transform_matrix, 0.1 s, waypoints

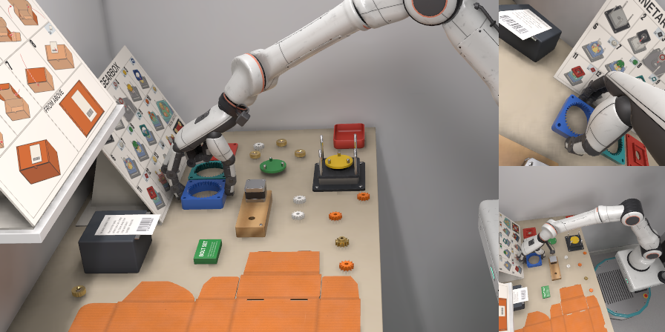R 769 -160 828, 0 0 -100, 100 -1 0, 87, tips 22 12 177, 33 120 178, 9 120 178, -14 58 84, -30 58 76. Base. Camera 423 1433 1677, 13 -89 -44, -99 -11 -9
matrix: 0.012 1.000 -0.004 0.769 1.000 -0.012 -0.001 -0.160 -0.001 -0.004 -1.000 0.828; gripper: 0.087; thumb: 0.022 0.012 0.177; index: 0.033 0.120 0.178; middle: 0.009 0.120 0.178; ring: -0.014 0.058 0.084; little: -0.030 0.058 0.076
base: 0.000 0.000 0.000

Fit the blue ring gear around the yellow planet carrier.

matrix: 0.012 1.000 -0.004 0.769 1.000 -0.012 -0.001 -0.160 -0.001 -0.004 -1.000 0.838; gripper: 0.073; thumb: 0.022 0.027 0.177; index: 0.033 0.111 0.178; middle: 0.009 0.111 0.177; ring: -0.014 0.058 0.081; little: -0.030 0.059 0.073
